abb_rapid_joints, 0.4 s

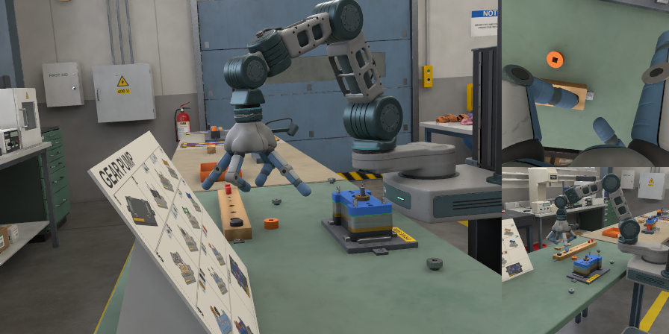R joints -12 -18 19 101 0 61 -24, 557 222 948, -1 0 -100, 60 80 0, 38, tips 0 -28 128, 124 0 138, 0 29 128, -124 0 138. Torso joints 570. Base. Camera 656 1271 1177, -9 -98 -16, -99 10 -6
MoveAbsJ [-11.7,-17.6,18.8,100.7,-0.1,60.9,-23.8], vmax, fine, tool0;
g_MoveTo 37.8;
Set_thumb [0.0,-28.2,127.7];
Set_index [124.0,0.0,138.2];
Set_middle [0.0,28.6,127.8];
Set_ring [-124.3,0.0,137.9];
Set_torso [570.4];
Set_base [0.0,0.0,0.0];

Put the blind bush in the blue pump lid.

MoveAbsJ [-9.6,-15.0,26.7,95.9,0.3,57.6,-25.4], vmax, fine, tool0;
g_MoveTo 37.6;
Set_thumb [0.0,-28.3,127.6];
Set_index [123.9,0.0,138.4];
Set_middle [0.0,28.7,127.7];
Set_ring [-124.4,0.0,138.1];
